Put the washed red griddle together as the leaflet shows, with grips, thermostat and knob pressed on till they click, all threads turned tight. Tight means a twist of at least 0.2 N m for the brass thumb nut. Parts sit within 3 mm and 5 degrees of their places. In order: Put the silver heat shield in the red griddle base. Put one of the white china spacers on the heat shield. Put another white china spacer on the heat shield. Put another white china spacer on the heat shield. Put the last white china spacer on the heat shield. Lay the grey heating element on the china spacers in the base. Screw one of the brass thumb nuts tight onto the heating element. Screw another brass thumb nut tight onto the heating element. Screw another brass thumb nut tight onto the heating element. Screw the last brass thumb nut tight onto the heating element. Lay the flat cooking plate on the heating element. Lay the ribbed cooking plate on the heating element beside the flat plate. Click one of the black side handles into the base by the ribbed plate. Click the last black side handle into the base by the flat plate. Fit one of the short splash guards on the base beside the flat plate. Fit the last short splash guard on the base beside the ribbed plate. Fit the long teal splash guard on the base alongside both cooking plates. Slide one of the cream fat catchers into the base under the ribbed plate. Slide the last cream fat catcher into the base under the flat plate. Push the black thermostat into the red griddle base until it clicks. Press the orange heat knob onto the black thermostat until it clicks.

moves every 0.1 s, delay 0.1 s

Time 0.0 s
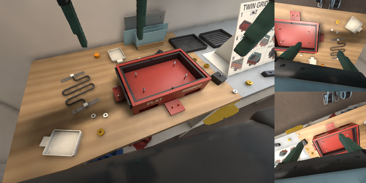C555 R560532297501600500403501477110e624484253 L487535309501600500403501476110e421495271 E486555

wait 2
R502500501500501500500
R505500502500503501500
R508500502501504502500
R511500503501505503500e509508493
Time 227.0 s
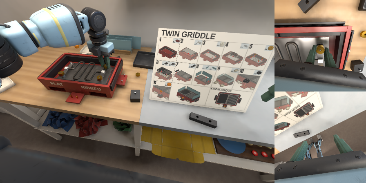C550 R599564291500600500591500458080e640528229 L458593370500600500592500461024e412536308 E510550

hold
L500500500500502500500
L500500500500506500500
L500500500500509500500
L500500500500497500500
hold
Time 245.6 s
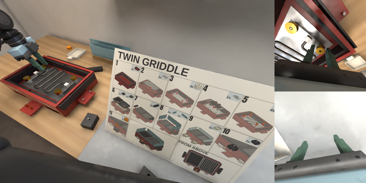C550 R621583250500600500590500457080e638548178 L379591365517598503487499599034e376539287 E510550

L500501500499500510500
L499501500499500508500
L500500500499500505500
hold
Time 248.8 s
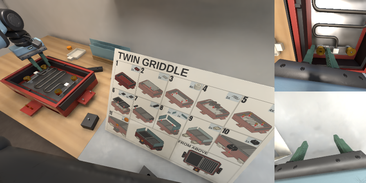C550 R621583250500600500590500457080e638548178 L379592365501600501454501411034e378537288 E510550

L500500500500445499500
L500499500499445499500
L500499500499444499500
L500500500500445500500e500497501
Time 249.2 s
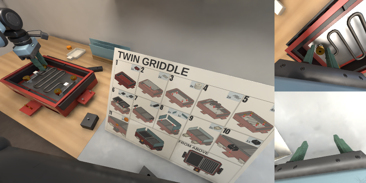C550 R621582250500600500590500457080e638548178 L379591365501600501535501406034e377536288 E510550

L500501500500445500500
L500500500500453499487
L500501500500491500500
L500499500500533500500
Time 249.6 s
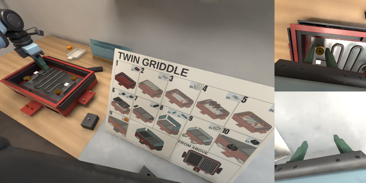C550 R621583250500600500590500457080e638548178 L379592365501600501587500451026e378536288 E510550

L501500500500552500500e501499501
L501500500501555501500
L501500500501555501494
L500500500500555501500
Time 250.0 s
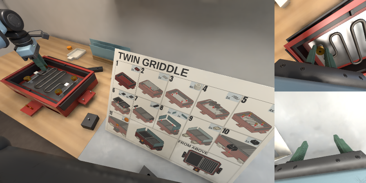C550 R621583250500600500590500457080e638548178 L379592365501600501529501404025e378537288 E510550

L500500500500555500500e501499502
L500500500500555500500
L500499501501555501500
L500499501501555501500
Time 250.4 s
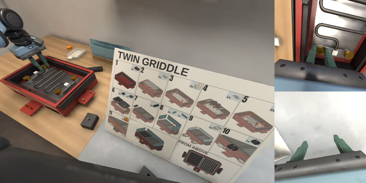C550 R621583250500600500590500457080e638548178 L379592365501600501449501414025e378536288 E510550

L501499501501555500500e500498500
L501499501501555500500
L501499501501555501500
L501499501501555501500
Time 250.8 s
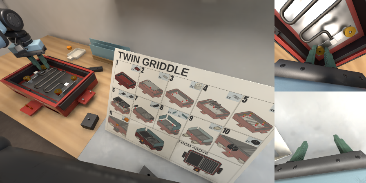C550 R621583250500600500590500457080e638548178 L379592365501600501402501480025e378537288 E510550

L501499501501556500500e500499501
L501499501500551500500
L501499501500531500500
L501500500500511500500
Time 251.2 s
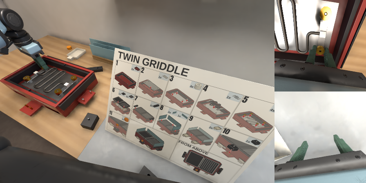C550 R621583250500600500590500457080e638548178 L379592365501600501416500553024e378537288 E510550

hold
hold
L501500500500523500500
L501500500501547501500
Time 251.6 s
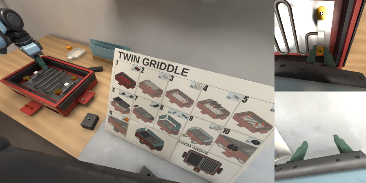C550 R621583250500600500590500457080e638548178 L379592365501600501420500561023e378537288 E510550

L500500500501555501500e499499500
L500499500500555501500
L500499500501555501500
L500499500501555501500
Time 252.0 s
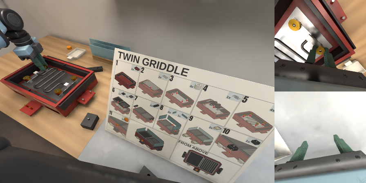C550 R621583250500600500590500457080e638548178 L379592365501600501491499600023e378537288 E510550

L500499501501554501500e500499501
L500499501501555501500
L500499501501556501500
L500499501501548500510e499498498
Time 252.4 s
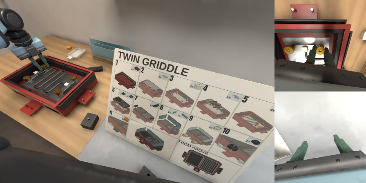C550 R621583250500600500590500457080e638548178 L379592365500600501568499574023e378538288 E510550

L501499501501508500500
L501499501500467500500
L500501500500449500500
L499501500500445499500e499498498
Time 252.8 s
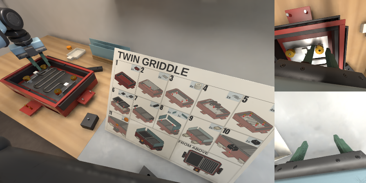C550 R621583250500600500590500457080e638548178 L379591365501600501563499578033e377537288 E510550

L499500500500445499500
L500500500499445499500
L500501499499445499500
L500500500500445500500e500497501
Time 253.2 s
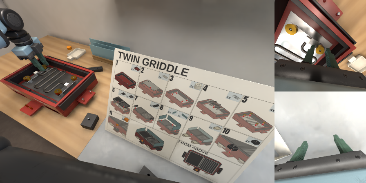C550 R621583250500600500590500457080e638548178 L379592365501600501485499599033e378537288 E510550

L500500500500445500500
L500499500500445499500
L499501499499445499500
L500500500499445499500e501497500
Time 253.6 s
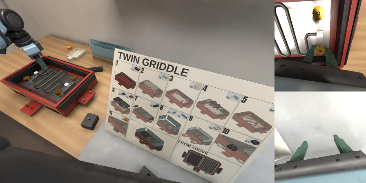C550 R621583250500600500590500457080e638548178 L379592365501600501416500555033e377537288 E510550

L501500500500445499500
L500499500500445499500
L500500500499445499500
L500500500499445499500
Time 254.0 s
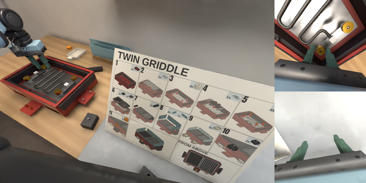C550 R621583250500600500590500457080e638548178 L379591365501600501403501474033e377537288 E510550

L500500500500445500500e499498499
L500500500500446500500
L500500500500446499500
L500500500500445499500e500497501
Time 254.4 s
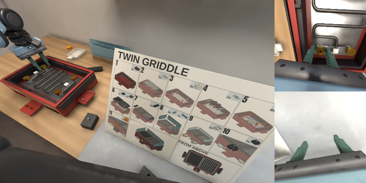C550 R621583250500600500590500457080e638548178 L379591365501600501454502411033e377537288 E510550

L499500500499445499500
L500500500500445499500
L500501500500445500500
L500500500500445499500e499499500
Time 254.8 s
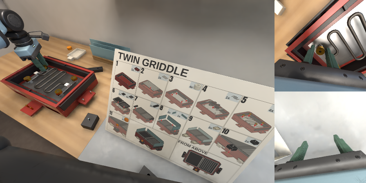C550 R621584250500600500590500457080e638548178 L379592365501600502535501406033e378537288 E510550

L500500500499445499500
L500499500499453499487
L501499500500491500500
L500501500501533501500e499499500
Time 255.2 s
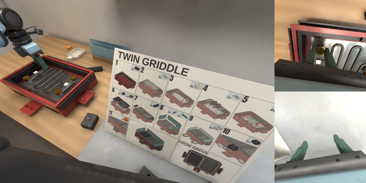C550 R621583250500600500590500457080e638548178 L379591365501600501587499451025e378536288 E510550

L500501499500552501500
L500501499500556501500
L500501500500555501493e500500499
L500501500501555500504
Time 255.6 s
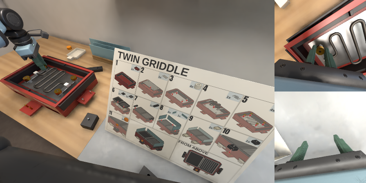C550 R621583250500600500590500457080e638548178 L379591365501600501539501408025e378536288 E510550

L500500500501555500500
L499500500501555501500e499500500
L500500501501555501500
L500500501501556501500
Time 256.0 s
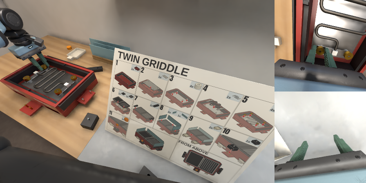C550 R621583250500600500590500457080e638548178 L379591365501600501449501414025e377537288 E510550

L500500501501555501500e500498501
L500500501501551501500
L500500502501532500500
L500500502500511500500
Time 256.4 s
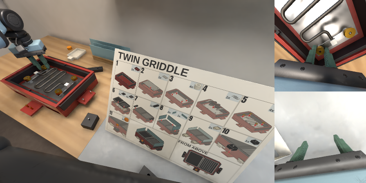C550 R621583250500600500590500457080e638548178 L379592365501600501404501474025e377537288 E510550

hold
hold
L501500502501523500500
L501500502501546500500
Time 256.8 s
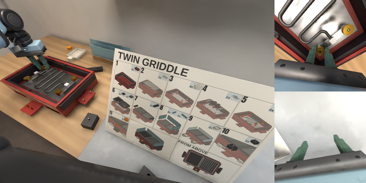C550 R621583250500600500590500457080e638548178 L379592365501600500402501482025e378537288 E510550

L501500502501554501500
L501500502501555501500e500497499
L501500502501556500500
L502500502501555500500
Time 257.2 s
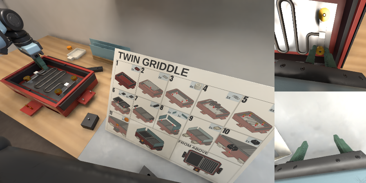C550 R621583250500600500590500457080e638548178 L379592365501600500420500560025e378537288 E510550

L502500502501555501500
L502500501501555500500
L502500501501555500500e499500499
L502500501501555500500
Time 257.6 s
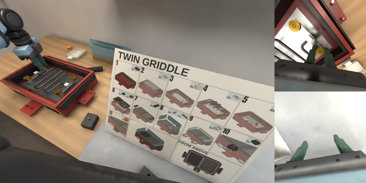C550 R621583250500600500590500457080e638548178 L379592365501600500490500599025e378538288 E510550

L502500501501555500500
L502500500501555500500e499498500
L502500500501556500500
L502500500501548500510
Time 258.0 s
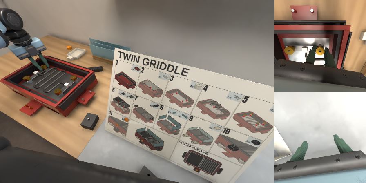C550 R621583250500600500590500457080e638548178 L379592365500600501567499574025e378537288 E510550

L502500500500509500508
L501500500500467499500
L500500500500448499500e499498498
L500500499500445499500
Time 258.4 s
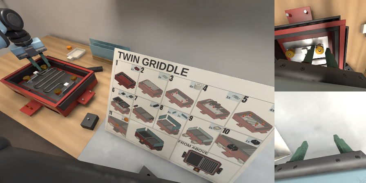C550 R621583250500600500590500457080e638548178 L379592365501600501563498578033e377538288 E510550

L500499500500445499500
L500500500499446499500e501499500
L500501500499445500500
L500500501500445500500
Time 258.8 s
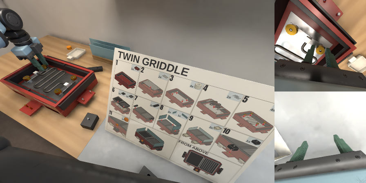C550 R621583250500600500590500457080e638548178 L379591365501600501485499599033e377537288 E510550

L500500500500445499500e500498501
L500499500500445499500
L500499500499445499500
L500501499499445499500
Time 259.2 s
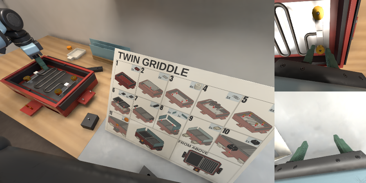C550 R621583250500600500590500457080e638548178 L379592365501600501417500555033e377537288 E510550

L500500500500445499500e499498499
L500500500500445499500
L500500500499444499500
L500501500499445500500
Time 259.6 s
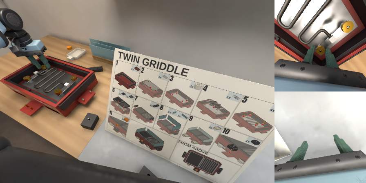C550 R621583250500600500590500457080e638548178 L379592365501600501403502474033e377537288 E510550

L500500500500445500500e499497499
L501499500500445499500
L500499500500445499500
L500500500500445499500
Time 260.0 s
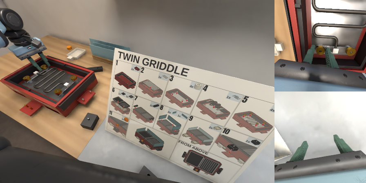C550 R621583250500600500590500457080e638548178 L379591365501600501454502411033e377536288 E510550

L500501500499445499500e501497501
L500501500499445499500
L500499500500445500500
L499500500500445500500
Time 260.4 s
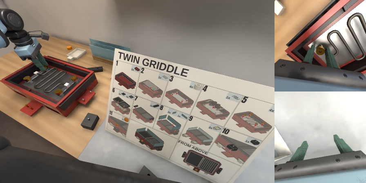C550 R621583250500600500590500457080e638548178 L379592365501600501535501406033e378536288 E510550

L500500500500446499500e499498499
L500500500500453499488
L500499500500492500500
L500499500500533500500
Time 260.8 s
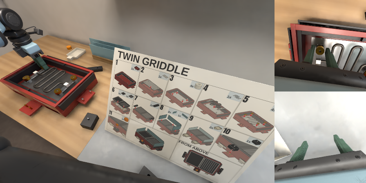C550 R621582250500600500590500457080e638548178 L379591365501600502587500451025e377535287 E510550

L501500500500552501494e501498501
L501500500501555501500
L501500500501556501500
L500500500500556501500
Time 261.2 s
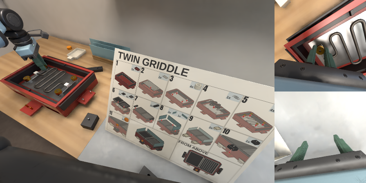C550 R621583250500600500590500457080e638548178 L379592365501600501530501405024e378536288 E510550

L500500500500555501500
L500500500500550500500e500500499
L500500501500532500500
L501500501500512500500
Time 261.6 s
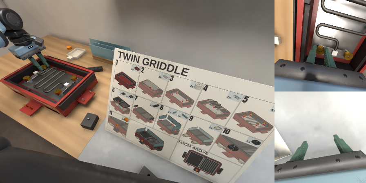C550 R621582250500600500590500457080e638548178 L379591365501600501455501411023e378536288 E510550

hold
hold
L500500501501523500500
L500500501501546501500
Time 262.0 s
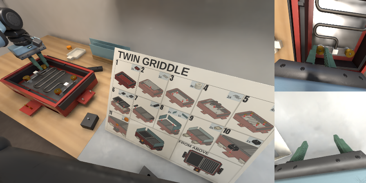C550 R621582250500600500590500457080e638548178 L379591365501600501447501415023e378536288 E510550

L500500501501553501500e500499501
L501500501501555501500
L501500501501555501500
L501500501501556500500e500499501
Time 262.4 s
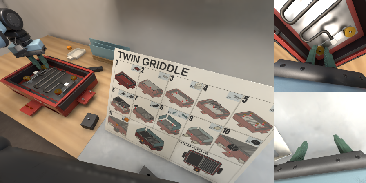C550 R621583250500600500590500457080e638548178 L379591365501600501402501480023e378537288 E510550

L501500501501555500500
L501500501501555501500
L501500501501556501500
L501500501501556501500e500498501
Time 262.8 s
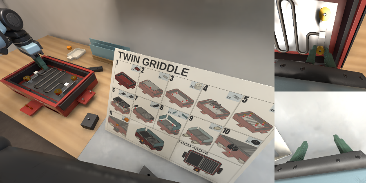C550 R621583250500600500590500457080e638548178 L379592365501600501419500559023e378537288 E510550

L501500501501556501500
L501500501501555501500
L501500501501555501500
L502500501501555500500
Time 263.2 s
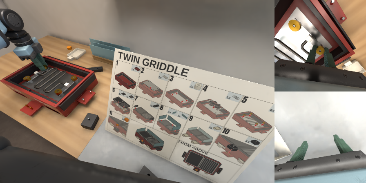C550 R621583250500600500590500457080e638548178 L379592365501600501490499599023e378537288 E510550

L502500501501555500500e499499498
L502500500501556500500
L501500500501556500500
L501500500501548500510
